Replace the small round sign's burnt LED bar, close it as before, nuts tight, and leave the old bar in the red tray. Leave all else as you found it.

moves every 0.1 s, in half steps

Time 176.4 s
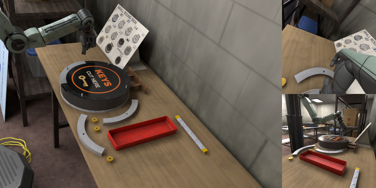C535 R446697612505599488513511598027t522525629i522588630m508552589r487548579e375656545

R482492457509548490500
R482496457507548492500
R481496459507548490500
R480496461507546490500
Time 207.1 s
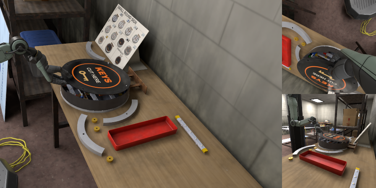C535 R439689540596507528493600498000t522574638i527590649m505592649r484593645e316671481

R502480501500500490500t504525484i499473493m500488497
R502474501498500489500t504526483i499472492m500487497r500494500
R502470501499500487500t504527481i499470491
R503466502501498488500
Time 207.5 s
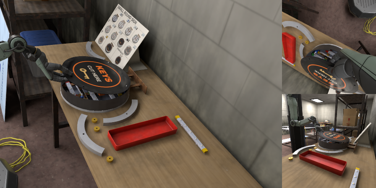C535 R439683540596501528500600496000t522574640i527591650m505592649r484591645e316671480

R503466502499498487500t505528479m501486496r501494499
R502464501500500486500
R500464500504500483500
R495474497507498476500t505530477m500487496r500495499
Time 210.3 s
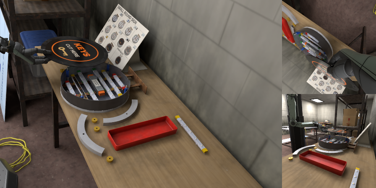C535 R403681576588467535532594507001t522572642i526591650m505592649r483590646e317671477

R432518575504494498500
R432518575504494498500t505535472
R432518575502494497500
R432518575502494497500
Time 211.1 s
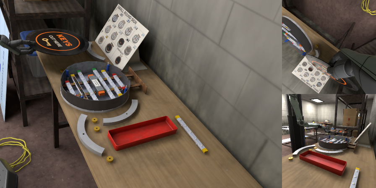C535 R371690611585465540533594511001t522572642i526591650m505592649r483590646e316668505

R456550550
R474564528501496498500
R489560509
R497542501
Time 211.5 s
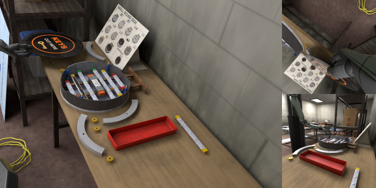C535 R364703619584465542533594512001t522572642i526592650m505592649r483590646e314665515

R501516498
R501502498
hold
Rt505537470i501469492
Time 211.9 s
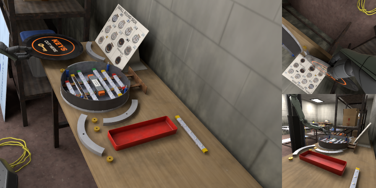C535 R364705619584465543533594512001t521572642i526592650m505592649r483590646e314665516

hold
hold
R501496498
hold
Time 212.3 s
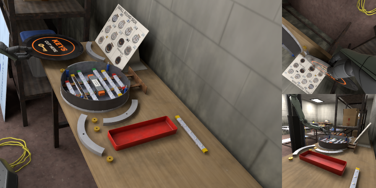C535 R364705619584466543532594512001t522572642i527592650m505592649r484590646e314665516

hold
R498510499503498499500
R499524497
R499530497501496506500
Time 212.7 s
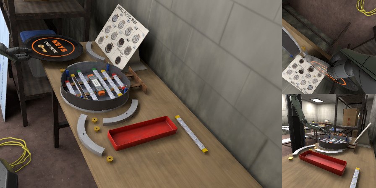C535 R364707619584466543531594512001t522572642i527592650m505592649r484590646e314665516

R501530498498496511500
R504522498494498515500t505537469m500487497
R506514502495500518500
R505508503494500520500
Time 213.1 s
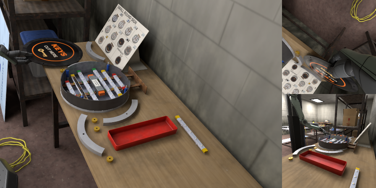C535 R364714619586479546519598508000t522574641i527592650m505592649r484591646e315665515

R505508503494498520500
R506508502495500518500
R506508502495500514500
R502504501497500508500
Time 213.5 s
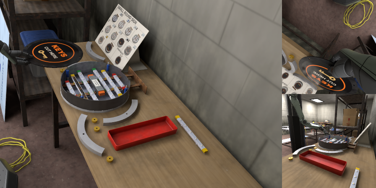C535 R366717620588495547505600502000t522576640i527591650m505592650r483592646e316666514

Rt505533472m501486496r501493499
R501500498503500499500
hold
R501502498499500502500t503526480i499476494m500490497r500495499
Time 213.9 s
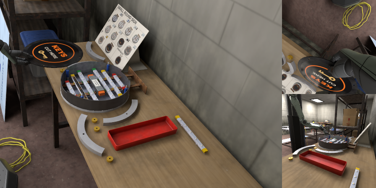C535 R366717620588497548503600502000t522576640i528591650m505592650r484592646e316666514

Rt501509494i500492499m500496499r500498500
Rt500499500i500501500m500501500r500501500
hold
Rt500500499i500501500m500501500r500501500
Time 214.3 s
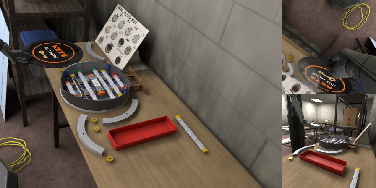C535 R366717620588498547502600501001t522573641i527593650m505593650r484593646e316666514

Rt500500499i500501500m500501500r500501500
R500500500t500498500i500503500m500503500r500503500
Rt499485504i500506500m500506500r500506500
Rt499466507i500509500m500509500r500509500
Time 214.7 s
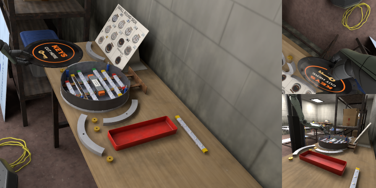C535 R366717620588498548502600501009t521568642i527596650m505597650r484596646e316666514

Rt499463506i500508500m500509500r500508499
Rt499471504i500504500m500505500r500504499
Rt499482502i499500500m500501500r500500499
Rt499490501i500498500m500498500r500498500
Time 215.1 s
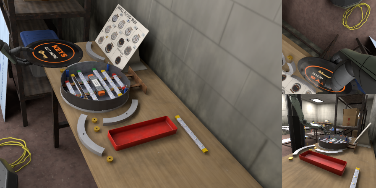C535 R366717620588497548502600501056t520529649i527603650m505604650r484603645e316666514

Rt500494500i500497500m500497500r500497500
Ri500497500m500497500
Ri500497500m500497500r500497500
Ri500497500m500497500r500497500
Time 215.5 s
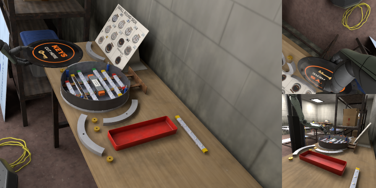C535 R366717620588497548502600501058t520523649i527599650m505600650r484599645e316666514

Ri500497500m500497500r500497500
Ri500497500m500497500r500497500
Rm500497500r500497500
Ri500498500r500497500
Ri500497500m500497500
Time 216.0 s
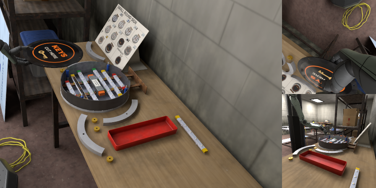C535 R366717620588497548502600501054t520523649i527595650m505596650r484595645e316666514

Ri500497500r500498500
Ri500497500m500497500r500497500
Ri500497500m500497500r500497500
Rm500497500
Ri500498500r500498500
Ri500498500m500498500
R498500499r500498500
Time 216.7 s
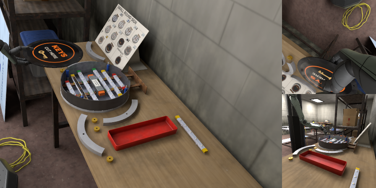C535 R366718620588497548502600501050t520523649i527591650m505592650r484591645e316666514

R495508497i500498499m500498500
R488516492
R469516481i500499500
R449508472r500501500
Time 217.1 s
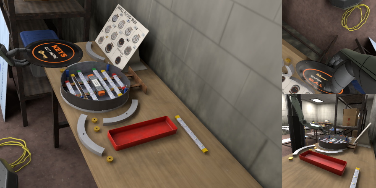C535 R361720617588497547502600501048t520523649i527590650m505590650r484590645e316666513

R438502467
R439500468
R450500473
R463500480
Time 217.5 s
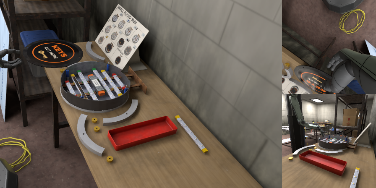C535 R349720611588498548502600501048t520523649i527589650m505590650r484591645e313667507

R479500488
hold
hold
hold
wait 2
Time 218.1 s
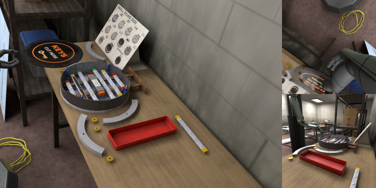C535 R347720609588497548502600501048t520523649i527589650m505590650r484591645e312668506

R499502502
hold
R500500500
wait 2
Rt500499500i500502500m500499500
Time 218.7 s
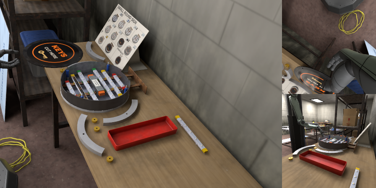C535 R347721610588497548502600501048t520523649i527589650m505590650r484591645e312668506

Rt500491502i499511502m500490496r500493498
Rt500479502i496523502m501473476r501474485
Rt500471499i494527499m502466454r502461461
Rt500475497i494522496m502478450r502468446
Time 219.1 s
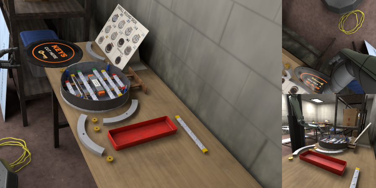C535 R347721610588497548502600501070t520497650i522617651m507555612r485554615e312668506

Rm501493470r502488456
Rm501499488r501498481
Rm500499496r500500493
Rr500500496
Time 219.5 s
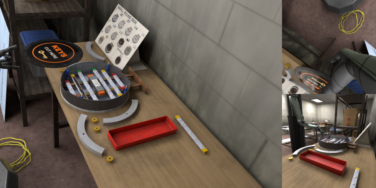C535 R347721610588497548502600501082t519487647i520625648m508552590r487548582e312668506

R500492500t500503501i500492502
R500476500t500507501i500489501
R503450499502502501500t500509501i500487501
R508422498503506502500t500510500i500490500
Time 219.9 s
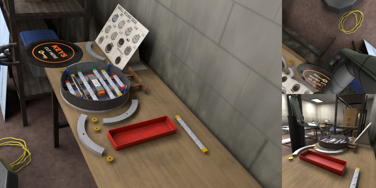C535 R347715610588498547502600501069t520494649i520613650m508552590r487548580e313668505

R522412496507512507500t500510500i500490500
R541418489514524515500t500510500i500490500
R565442483522536525500t500510500i500490500
R584476480529548532500t500511500i500490500
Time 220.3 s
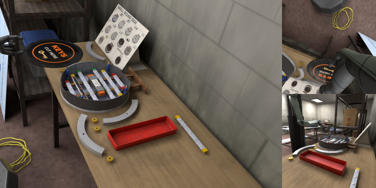C535 R356698607595505532491599512050t520507649i520599650m508552590r487548580e315668504

R593500477532554534500t500511500i500489500
R593508474534556535500t500510500i500489500
R590506472534556535500t500510500i500489500
R586504469535556534500t500510500i501489500
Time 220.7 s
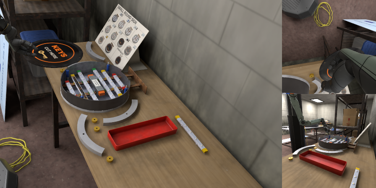C535 R377700599596528495477587544029t520520649i520586650m508552590r487548580e321667509

R583502467536556532500t500510500i500494500
R581498466537558530500t500510500i500495500
R581494466536558529500t501504499i501493499r500500499
R581490463537558528500t502520494i504476492m500500497r500501497
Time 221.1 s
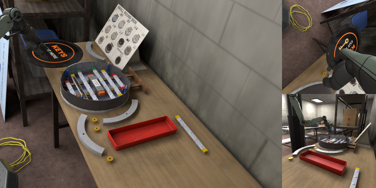C535 R394701591577555468485565574014t520532649i521577650m508552590r487548580e329666511

R579486462538558526500t500501500i500501500m500501500r500501500
R577482458538558526500t499501500i499502501r500500501
R577478458538556526500t500511497i501492497m500500498r500500499
R578474456539556524500t499498501i499506501m500500501r500499501
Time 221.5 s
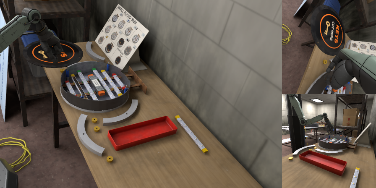C535 R412698580542582461515536592000t520544646i523564646m508552588r487549578e338665510

R577470451539558524500m500500501
R578464446539558524500r500500501
R577458444540558523500t500496501
R576454438541556521500
